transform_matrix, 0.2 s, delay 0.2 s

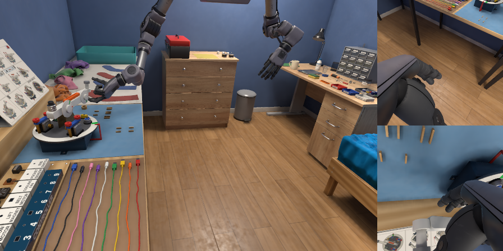R 176 -704 167, -26 -96 7, 58 -21 -79, 91, tips 15 -6 124, 25 100 126, 5 100 125, -11 40 66, -27 38 59. L 180 211 269, -53 -26 -81, -77 55 32, 96, tips 15 12 123, 26 -105 124, 5 -106 125, -16 -106 122, -40 -102 103. Base. Camera 1362 -468 568, -86 20 -46, 20 98 5
right matrix: -0.771 0.580 -0.261 0.176 0.165 -0.214 -0.963 -0.704 -0.615 -0.786 0.069 0.167; gripper: 0.091; thumb: 0.015 -0.006 0.124; index: 0.025 0.100 0.126; middle: 0.005 0.100 0.125; ring: -0.011 0.040 0.066; little: -0.027 0.038 0.059
left matrix: -0.361 -0.769 -0.528 0.180 -0.792 0.552 -0.263 0.211 0.493 0.323 -0.808 0.269; gripper: 0.096; thumb: 0.015 0.012 0.123; index: 0.026 -0.105 0.124; middle: 0.005 -0.106 0.125; ring: -0.016 -0.106 0.122; little: -0.040 -0.102 0.103
base: 0.000 0.000 0.000

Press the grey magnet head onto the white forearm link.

right matrix: -0.770 0.583 -0.261 0.167 0.164 -0.214 -0.963 -0.730 -0.617 -0.784 0.069 0.168; gripper: 0.083; thumb: 0.015 -0.001 0.124; index: 0.025 0.096 0.126; middle: 0.005 0.095 0.125
left matrix: -0.361 -0.769 -0.528 0.180 -0.791 0.552 -0.263 0.211 0.494 0.323 -0.807 0.269
